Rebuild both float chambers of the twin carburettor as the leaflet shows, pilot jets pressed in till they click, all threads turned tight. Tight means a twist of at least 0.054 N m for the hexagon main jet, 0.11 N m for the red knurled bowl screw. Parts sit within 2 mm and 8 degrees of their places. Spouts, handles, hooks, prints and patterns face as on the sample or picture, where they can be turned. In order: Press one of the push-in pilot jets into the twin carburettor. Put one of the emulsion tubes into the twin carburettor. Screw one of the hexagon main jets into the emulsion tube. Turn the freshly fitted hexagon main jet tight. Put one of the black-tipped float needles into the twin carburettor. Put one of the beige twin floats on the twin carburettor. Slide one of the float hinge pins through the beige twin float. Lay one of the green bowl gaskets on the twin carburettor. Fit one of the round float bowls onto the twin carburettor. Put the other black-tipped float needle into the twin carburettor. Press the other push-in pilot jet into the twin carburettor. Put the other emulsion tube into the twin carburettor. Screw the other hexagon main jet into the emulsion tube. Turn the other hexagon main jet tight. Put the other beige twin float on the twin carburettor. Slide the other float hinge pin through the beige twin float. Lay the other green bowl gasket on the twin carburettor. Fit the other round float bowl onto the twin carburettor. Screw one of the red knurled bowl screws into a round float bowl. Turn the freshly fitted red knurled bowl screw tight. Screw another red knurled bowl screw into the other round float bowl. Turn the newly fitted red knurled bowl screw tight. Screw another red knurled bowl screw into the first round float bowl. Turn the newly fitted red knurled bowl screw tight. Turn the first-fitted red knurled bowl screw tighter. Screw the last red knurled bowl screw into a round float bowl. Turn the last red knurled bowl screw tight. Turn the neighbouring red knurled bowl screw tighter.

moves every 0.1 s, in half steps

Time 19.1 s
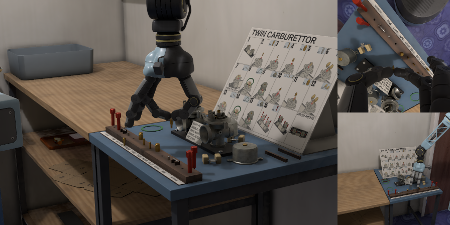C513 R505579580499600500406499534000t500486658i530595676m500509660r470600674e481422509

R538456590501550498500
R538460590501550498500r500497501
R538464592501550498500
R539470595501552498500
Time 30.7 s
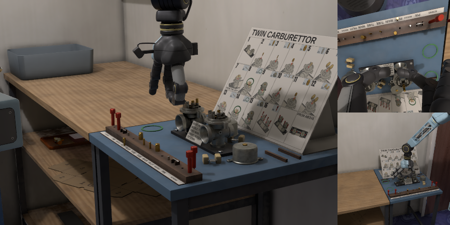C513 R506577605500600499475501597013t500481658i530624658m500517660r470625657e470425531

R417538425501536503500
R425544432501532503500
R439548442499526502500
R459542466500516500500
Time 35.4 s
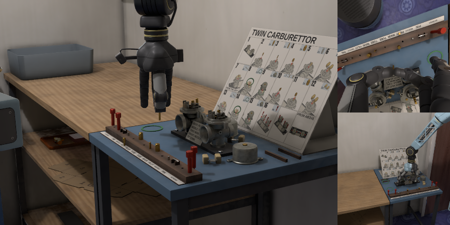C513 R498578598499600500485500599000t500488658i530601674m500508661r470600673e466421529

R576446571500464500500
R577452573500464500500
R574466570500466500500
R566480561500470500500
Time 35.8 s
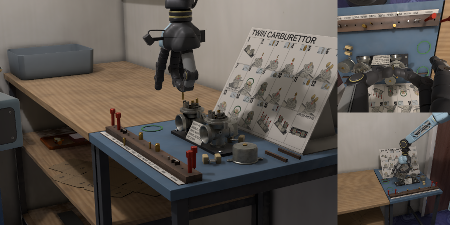C513 R513570612499600500461500592000t500488658i530601674m500508661r470600673e475427529

R545498542500478500500
R526510523501488498500
R508512509
hold
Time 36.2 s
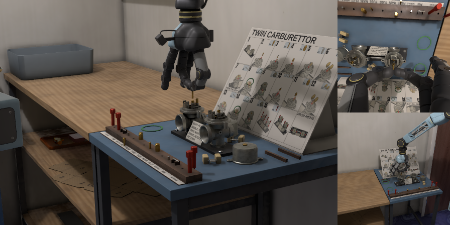C513 R518571617499600500454500589000t500488658i530601674m500508661r470600673e479433532

R500500500
hold
hold
R500504500
R500506500
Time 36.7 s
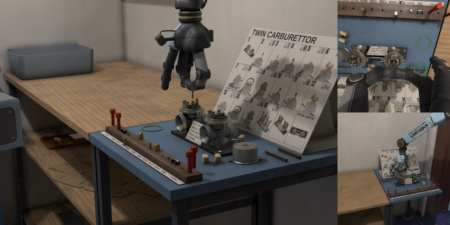C513 R518571617500600500454500589000t500488658i530601674m500508661r470600673e479433532

R500510500
R500510500
R500508500
hold
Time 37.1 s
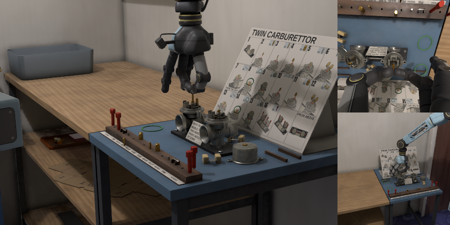C513 R518573617500600500454500589000t500488658i530601674m500508661r470600673e480434533

hold
hold
R500506500
R500512500
R500516500
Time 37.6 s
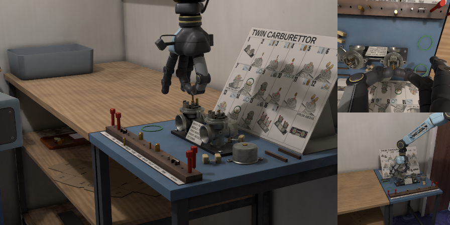C513 R518574617500600500454500589000t500488658i530601674m500508661r470600673e480434533

R500514500
hold
R500504500
hold
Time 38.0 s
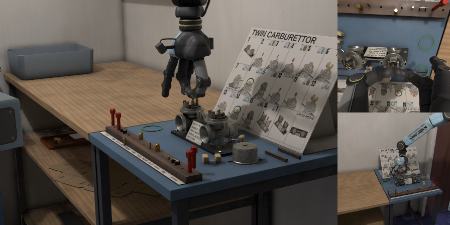C513 R518576617500600500454500589000t500488658i530601674m500508661r470600673e480435534

hold
Rt500502499m500497498
Rt500500501m500499500
Rt500499500m500501500
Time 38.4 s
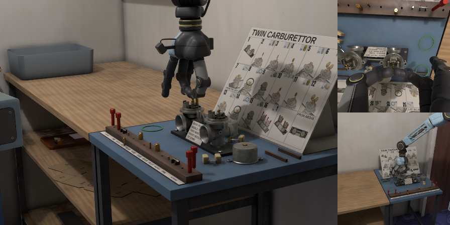C513 R518576617500600500454500589000t500488658i530601674m500508661r470600673e480435534

Rt500498500i500503498m500502500r500503498
Rt500495499i500513492m500506499r500513493
Rt500493499i500516490m500508499r500518489
Rt500495500i500515490r500517489
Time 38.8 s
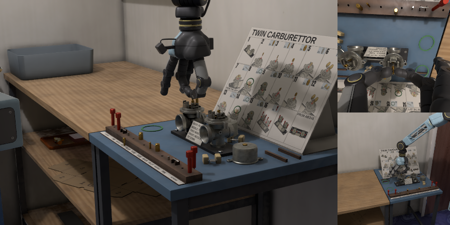C513 R518576617500600500454500589006t500484658i530611667m500513660r470611667e480435534

Rt500497500i500512491r500512491
Ri500509493r500508494
hold
R500496500r500502498
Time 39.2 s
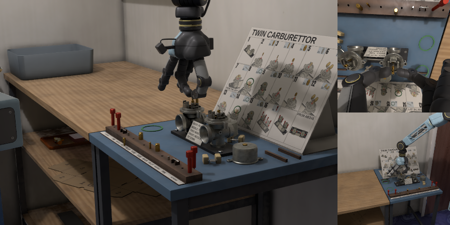C513 R518576617500600500454500589013t500481658i530624658m500517660r470624658e481435534

R500488500
R500486500r500501499
R501490498r500504496
hold
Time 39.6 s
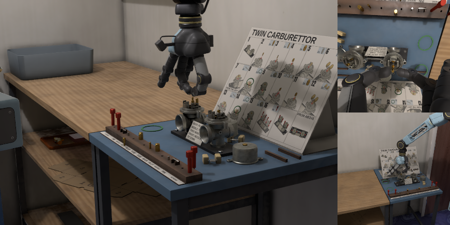C513 R518574617500600500454500589013t500481658i530624657m500517660r470622660e480434533

hold
hold
R491496495500494500500t500498500m500502500
R476494488500486500500
R451498476500472500500
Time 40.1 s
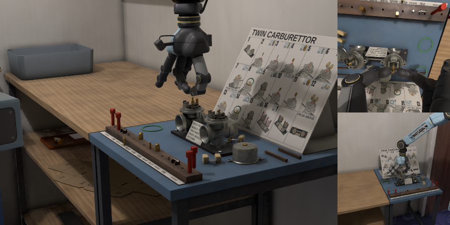C513 R517574616500600500451500587015t500480658i530624657m500518660r470622660e479433532

R428510464500458500500
R415522456499450502500
R412528455499450502500
R414536455500450500500
